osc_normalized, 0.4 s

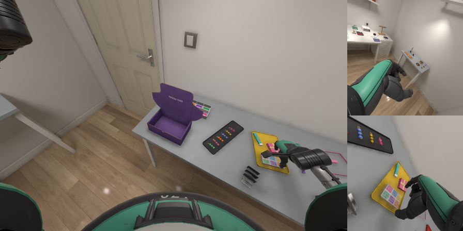R 300 -503 96, -11 -35 -93, 96 -29 -1, 48, tips 15 4 125, 16 90 125, 6 43 74, -10 40 66, -22 39 60. L 383 446 526, 69 53 -49, 62 -78 3, 26, tips 15 -18 125, 15 -76 125, 6 -43 74, -10 -40 66, -21 -39 60. Base. Head 0 48. Camera 86 0 641, 66 0 -75, 0 -100 0

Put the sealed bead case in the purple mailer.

[0.000, 0.000, 0.000, 0.000, 0.000, 0.000, -0.01, 0.000, 0.000, 0.000, 0.000, 0.000, 0.000, 0.000, 0.000, 0.000, 0.000, 0.000, 0.000, 0.000, 0.000, 0.000, 0.003, 0.051, -0.289, -0.347, -0.103, 0.108, 0.44, 0.000, 0.000, 0.000, 0.000, 0.000, 0.000, 0.000, 0.000, 0.000, 0.000, 0.000, 0.000, 0.000, 0.000, 0.000, 0.000, 0.000, 0.000, 0.000, 0.000]
